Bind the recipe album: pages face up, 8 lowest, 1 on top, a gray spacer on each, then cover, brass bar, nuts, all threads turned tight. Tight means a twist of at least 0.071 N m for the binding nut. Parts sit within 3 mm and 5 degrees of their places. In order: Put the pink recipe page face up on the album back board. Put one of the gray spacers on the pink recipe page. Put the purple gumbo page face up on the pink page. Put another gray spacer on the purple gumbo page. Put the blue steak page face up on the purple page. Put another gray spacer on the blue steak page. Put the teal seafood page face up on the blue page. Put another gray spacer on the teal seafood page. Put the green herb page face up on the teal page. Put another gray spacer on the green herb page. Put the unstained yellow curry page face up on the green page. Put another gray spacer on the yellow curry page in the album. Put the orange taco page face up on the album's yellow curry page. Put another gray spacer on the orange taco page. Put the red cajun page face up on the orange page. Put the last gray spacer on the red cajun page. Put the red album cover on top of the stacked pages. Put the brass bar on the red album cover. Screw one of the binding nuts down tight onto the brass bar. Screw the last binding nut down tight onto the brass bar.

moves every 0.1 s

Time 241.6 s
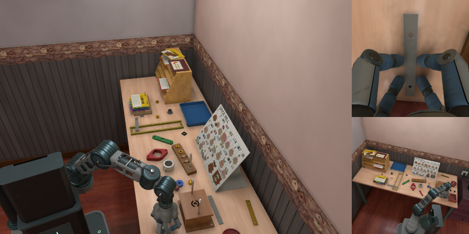C538 R494793428499600500590501456036t500473658i527500657m500528657r472500657e431714460

Rt500506500i495500500m500496500r504500500
Ri495500500m500496500r504500500
Rt500506500i495500500m500496500r504500500
Rt500506500i495500500m500496500r504500500
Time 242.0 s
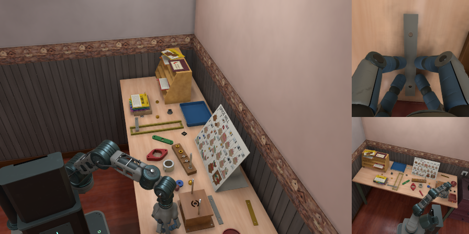C538 R494793428499600500590501456026t500478658i522500658m500524657r476500657e431714460

Rt500506500i495500500m500496500r504500500
Rt500506500i495500500m500496501r504500501
Rt500507499i494500499m500496500r504500500
Rt500502499i498500499m500495500r505500500
Rm500499500r506500500
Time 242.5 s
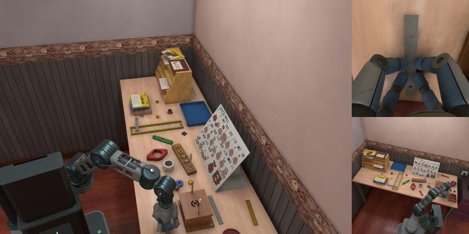C538 R494792428499600500590501456020t500481659i521500659m500520658r481500658e431714460

Rt500506497i493500497m500495498r504500498
Rt500512494i485500493m500487493r512500493
Rt500517492i477500488m500479488r520500488
Rt500519490i474500485m500476486r523500486
Ri474500486
hold
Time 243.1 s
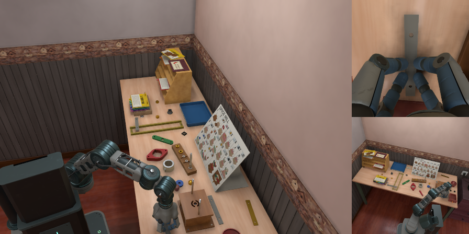C538 R494792428500600500590501457020t500482658i521500658m500520658r481500658e431714460

Rr523500487
R500499502
R499497503
R499491504
R499485504
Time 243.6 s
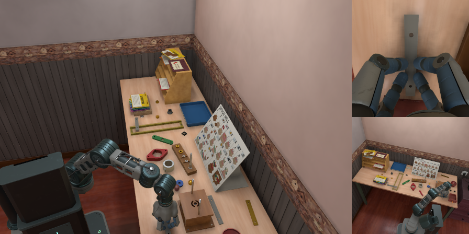C538 R494790429500600500590500456020t500482658i521500658m500520658r481500658e430713461

R499478504
R499473504
R499467502
R500464501
